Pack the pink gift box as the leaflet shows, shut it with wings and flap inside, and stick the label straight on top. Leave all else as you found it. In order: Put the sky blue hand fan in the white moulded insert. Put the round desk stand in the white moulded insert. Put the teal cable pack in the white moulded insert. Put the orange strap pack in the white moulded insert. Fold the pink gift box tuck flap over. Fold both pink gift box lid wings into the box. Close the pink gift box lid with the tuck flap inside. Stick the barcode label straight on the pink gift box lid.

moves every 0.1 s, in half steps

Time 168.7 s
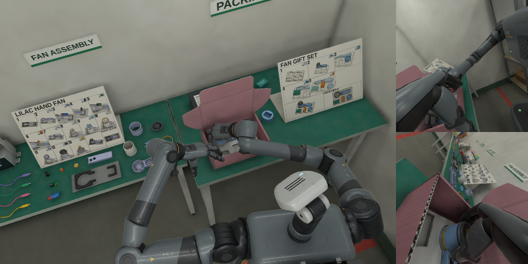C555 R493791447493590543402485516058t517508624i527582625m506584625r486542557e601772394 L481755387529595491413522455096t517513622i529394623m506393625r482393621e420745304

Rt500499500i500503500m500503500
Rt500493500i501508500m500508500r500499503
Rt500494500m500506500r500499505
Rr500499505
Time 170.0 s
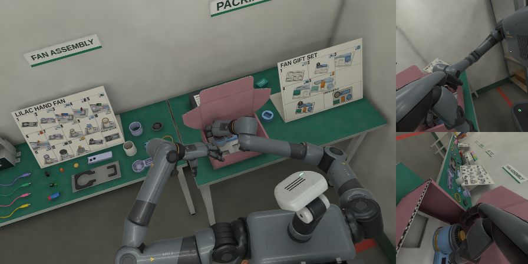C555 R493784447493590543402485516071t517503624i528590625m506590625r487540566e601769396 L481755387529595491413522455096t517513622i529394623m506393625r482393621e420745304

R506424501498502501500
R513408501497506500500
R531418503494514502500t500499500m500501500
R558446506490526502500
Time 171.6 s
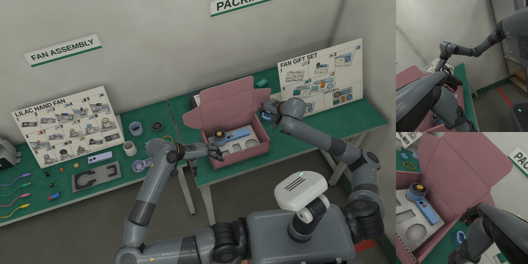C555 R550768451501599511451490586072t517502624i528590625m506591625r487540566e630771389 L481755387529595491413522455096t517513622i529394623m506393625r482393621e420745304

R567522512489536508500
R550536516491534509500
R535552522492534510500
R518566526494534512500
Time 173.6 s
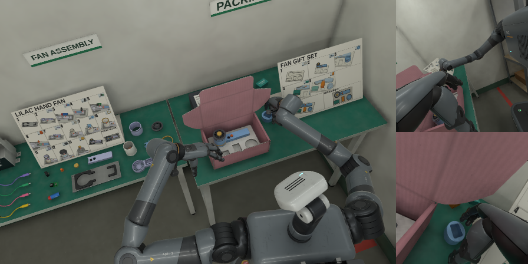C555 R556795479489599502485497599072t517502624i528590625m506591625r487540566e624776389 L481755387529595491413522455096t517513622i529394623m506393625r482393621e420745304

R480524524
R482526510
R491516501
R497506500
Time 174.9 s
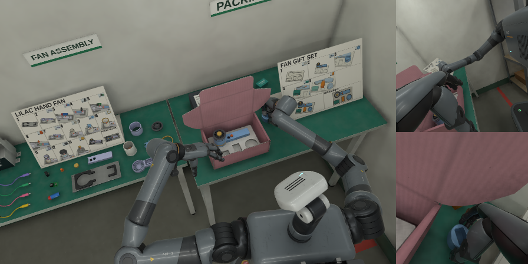C555 R553799481489599502485496599057t517508624i527582625m506581625r487540566e620777390 L481755387529595491413522455096t517513622i529394623m506393625r482393621e420745304

Rt500504500i500495500m500495500
Rt500504500i500495500m500498500
Rt500499500i499495500m500500499
Rt500500499i500499500m500499500
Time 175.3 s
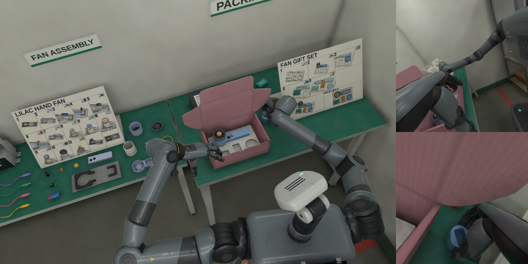C555 R553799481489599502485496599052t517509624i526577625m506579625r487540566e620777390 L481755387529595491413522455096t517513622i529394623m506393625r482393621e420745304

Rt500508499i500497499m500495499r500500499
Rt501517499i500494499m500492499r500500497
Rt501522498i499491499m500490498
Rt501520498r500500497
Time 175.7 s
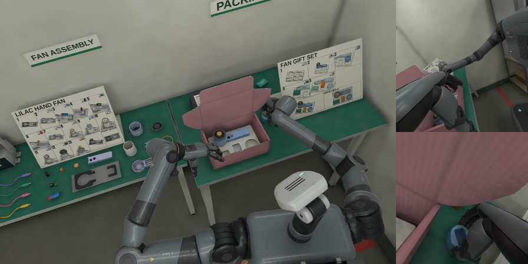C555 R553799481489599502485496599049t517512624i526577625m506578625r487540564e620777390 L481755387529595491413522455096t517513622i529394623m506393625r482393621e420745304

Rt501521497i499489498m500488497r500500497
Rr500500497
Rr500500497
R502496499
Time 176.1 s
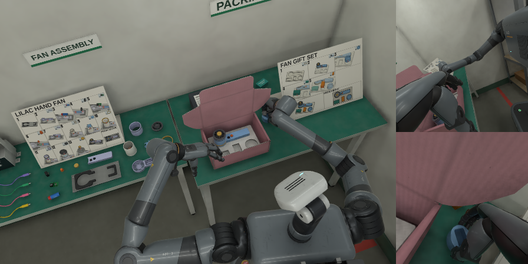C555 R553799481489599502485496599049t516512624i526576625m506577625r487540560e620777390 L481755387529595491413522455096t517513622i529394623m506393625r482393621e420745304

R513480494t502521497r500501497
R524466486
R528468460
R528476436r500501499
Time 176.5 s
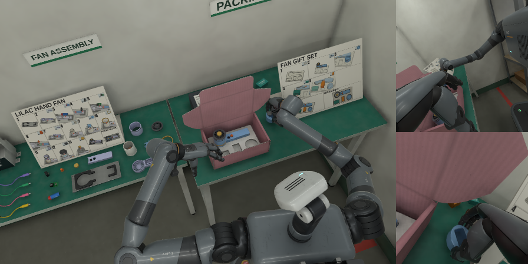C555 R558793475489599503485496599049t516512624i526576625m506577625r487541557e625777388 L481755387529595491413522455096t517513622i529394623m506393625r482393621e420745304

R525472421
R521460419e548504474
R513438428
R505424441
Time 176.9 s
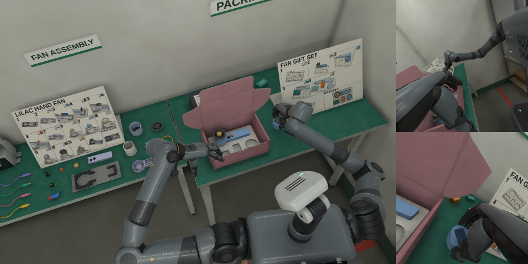C555 R562783459489599503485495599049t517512624i526576625m506577625r487542557e634779383 L482755387529595491413522455096t517513622i529394623m506393625r482393621e420745304

R491418453497492500500
R478424462497482500500
R466446470499474498500
R462474478500468500500
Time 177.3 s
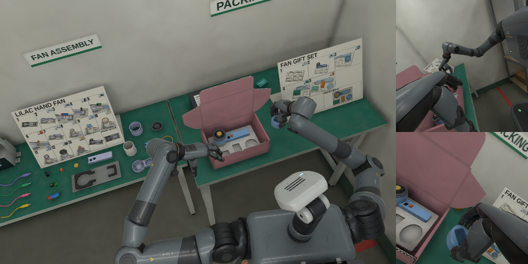C555 R556770451490599501471496596049t517512624i526576625m506577625r487542557e633774386 L481755387529595491413522455096t517513622i529394623m506393625r482393621e420745304

R458490483498464501500
R458496486498464501500
R459498487500464500500
R459500487500464500500
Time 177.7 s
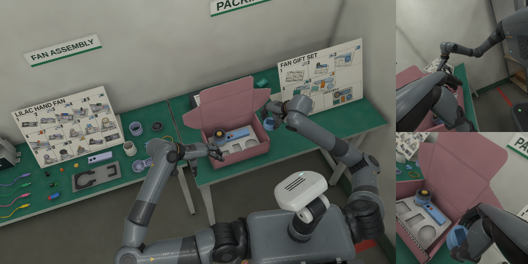C555 R547769447490599498446496584049t517512624i526576625m506577625r487542557e630773388 L481755387529595491413522455096t517513622i529394623m506393625r482393621e420745304

R458500486498464501500
R458500486498464501500
R458500486501464502500
R458498486501466502500
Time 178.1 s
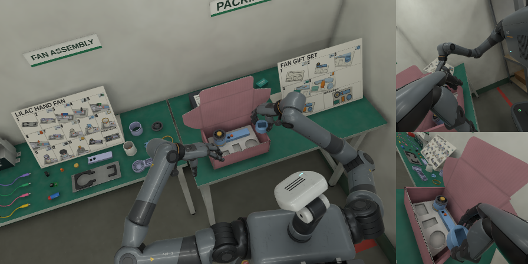C555 R538769444491599495425496567049t517512624i526576625m506577625r487542557e625772390 L481755387529595491413522455096t517513622i529394623m506393625r482393621e420745304

R461498486498466501500
R461500486498466501500
R469500490500474500500
R478500493500482500500
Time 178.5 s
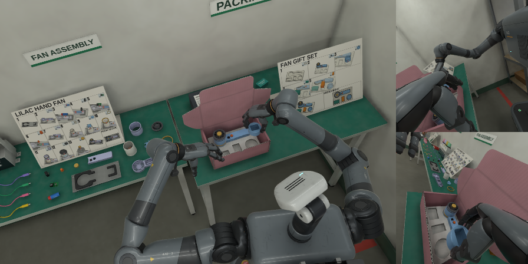C555 R531769442492599493413497549049t517512624i526576625m506577625r487542557e620770393 L481755387529595491413522455096t517513622i529394623m506393625r482393621e420745304

R490498497
hold
hold
R493530497501494502500
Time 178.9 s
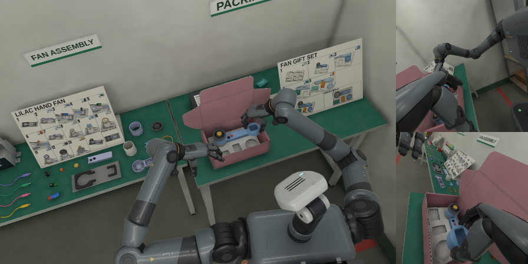C555 R530769441492599493411496546049t517512624i526576625m506577625r487542557e619770393 L481755387529595491413522455096t517513622i529394623m506393625r482393621e420745304

R486562498501490502500
R489580498
R496582498500498500500
R499568498
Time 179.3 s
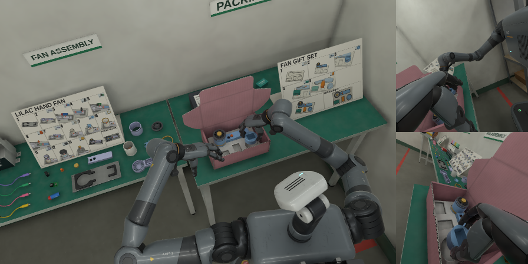C555 R528787441492599492409496542049t517512624i526576625m506577625r487542557e620777390 L481755387529595491413522455096t517513622i529394623m506393625r482393621e420745304

R500548500
R499526498
hold
hold
hold
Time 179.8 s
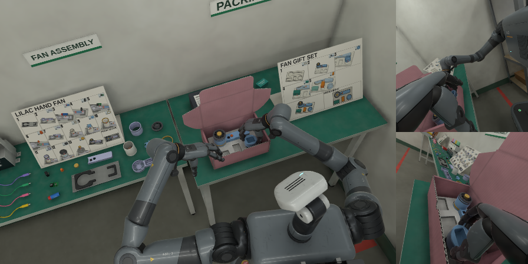C555 R527791441492599492410496542049t517512624i526576625m506577625r487542557e621780388 L481755387529595491413522455096t517513622i529394623m506393625r482393621e420745304

R503500500
R504502499500502500500
R503502498500504500500
R503502498502504499500
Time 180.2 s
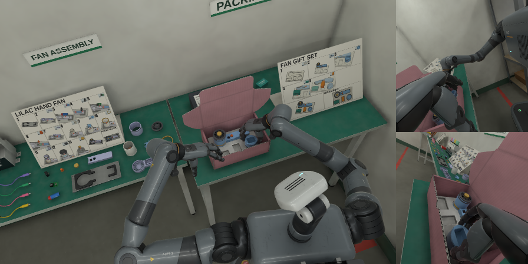C555 R528792441492599493410496544049t517512624i526576625m506577625r487542557e621781387 L481755387529595491413522455096t517513622i529394623m506393625r482393621e420745304

R503504498502504499500
R503504498500504500500
R503502498500504500500
R504502499
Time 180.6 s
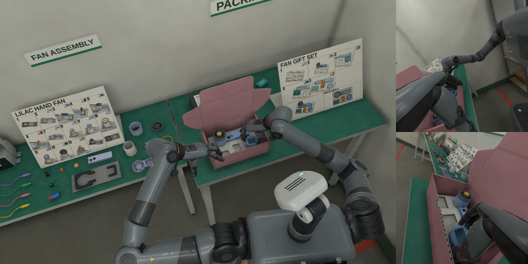C555 R529792440492599494412496547049t517512624i526576625m506577625r487542557e622781386 L481755387529595491413522455096t517513622i529394623m506393625r482393621e420745304

R503504500502504499500
R502506499
R500508497500502500500
R502510499t503521497m500488496r500501499
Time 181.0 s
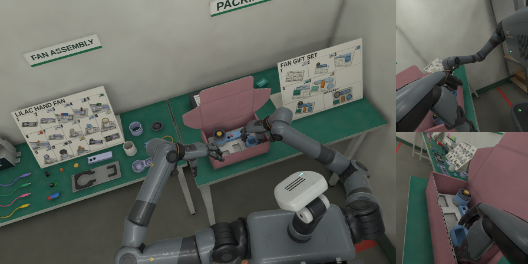C555 R529794440492600494413496548049t517512624i526576625m506577625r487542557e623782386 L481755387529595491413522455096t517513622i529394623m506393625r482393621e420745304

R502510499
R500512500
R500512500
R502498499
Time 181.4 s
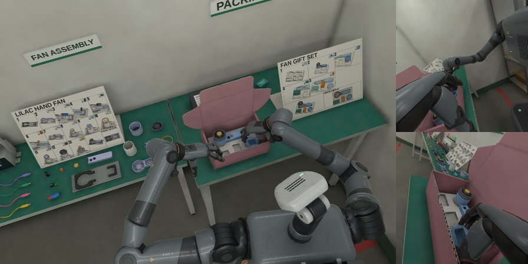C555 R529795440492600494412496548048t518511624i526576624m506577624r486543556e623783385 L481754387529595491413522455096t517513622i529394623m506393625r482393621e420744304

hold
hold
R500500500
hold
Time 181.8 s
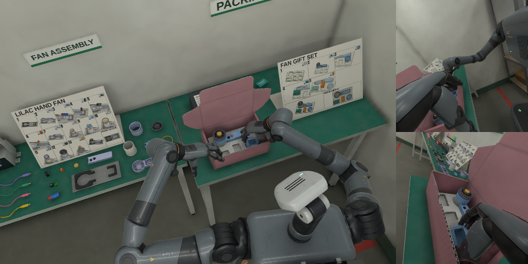C555 R529795440492600494413496548048t518511624i526576624m506576624r486543556e623783385 L481755387529595491413522455096t517513622i529394623m506393625r482393621e420745304

hold
hold
R500498500500498500500
Rt500522497m500489498
R500498500500496500500
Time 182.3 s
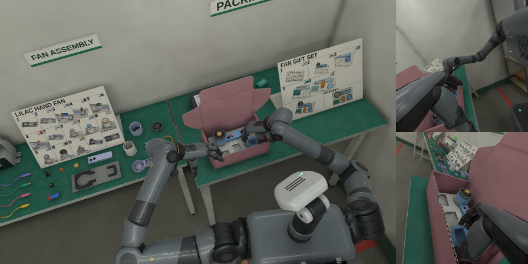C555 R529795440493600494412496547049t517511624i526576624m506577624r486543556e623782385 L481755387529595491413522455096t517513622i529394623m506393625r482393621e420745304

hold
R500498500499496498500
R500498500
R500498500500496500500
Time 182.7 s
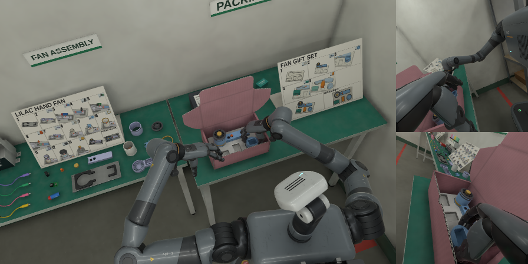C555 R529794440494600493411497545049t517511624i526576624m506577625r486543556e622782386 L481755387529595491413522455096t517513622i529394623m506393625r482393621e420745304

R500496500
R500496500498498501500
R500498503498498501500
R496500505500498500500
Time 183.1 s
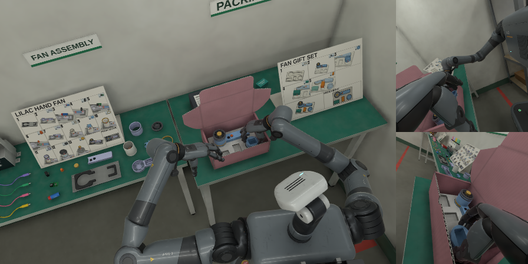C555 R529794441493599492410497543049t517511624i526576624m506577625r486543556e622781386 L481755387529595491413522455096t517513622i529394623m506393625r482393621e420745304

R496500505
R500504503
R500510500
R500512500
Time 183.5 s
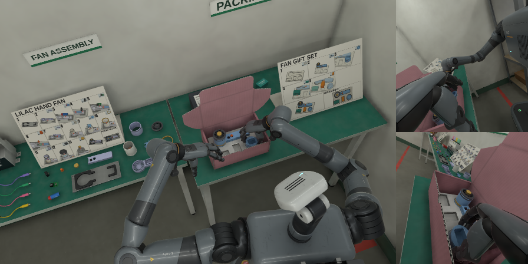C555 R529795441493599493410497543049t517511624i526576624m506577625r486543556e622781387 L481755387529595491413522455096t517513622i529394623m506393625r482393621e420745304

R500510500
R502510499
R502508499
R500504500
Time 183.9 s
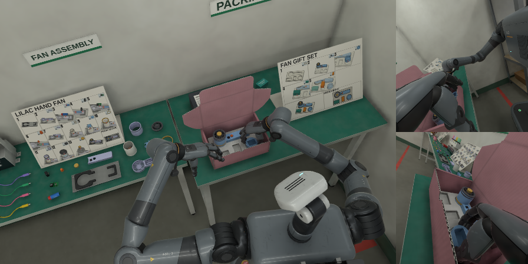C555 R529797441493599493410497543049t517511624i526576624m506577625r486543556e622782386 L481755387529595491413522455096t517513622i529394623m506393625r482393621e420745304

hold
hold
Rt502518498i500492499m500490497
Rt501508500i500497500m500496499
Rt500499500i500501500m500501500
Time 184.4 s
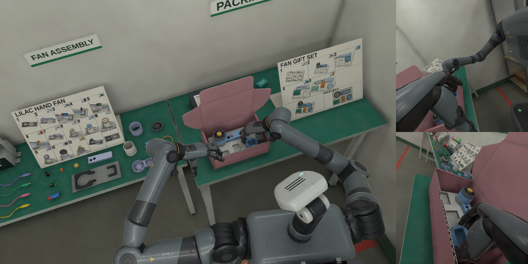C555 R529797441493599493410497543050t517510624i526576625m506577625r486543556e622782386 L481755387529595491413522455096t517513622i529394623m506393625r482393621e420745304

Ri500501500
Rt500499500i500502500m500502500
Rt500498500i500502500m500502500
Rt500496500i500505500m500505500r500500501
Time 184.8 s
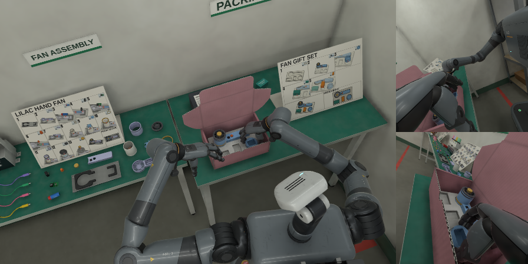C555 R529797441493599493410497543055t517508624i526579625m506580625r486543556e622782386 L481755387529595491413522455096t517513622i529394623m506393625r482393621e420745304

Rt500496500i501507500m500507500r500499505
Rt500499500
Rt500501500r500499505
Rt500502500r500499505
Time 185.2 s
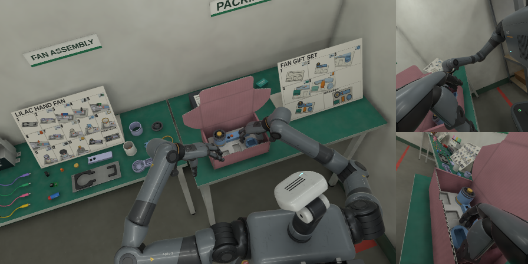C555 R529797441493599493410497543063t517506624i527585625m506586625r487542562e622782386 L481755387529595491413522455096t517513622i529394623m506393625r482393621e420745304

Ri500501500r500499505
Rr500499504
hold
R500498500
R500480500
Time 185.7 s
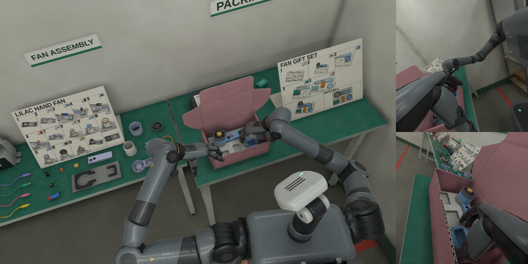C555 R529797441493599493410497543062t517507624i527586625m506586625r487540567e622782386 L481755387529595491413522455096t517513622i529394623m506393625r482393621e420745304

R500454500
R500438500
R502432499
R507418500500504500500
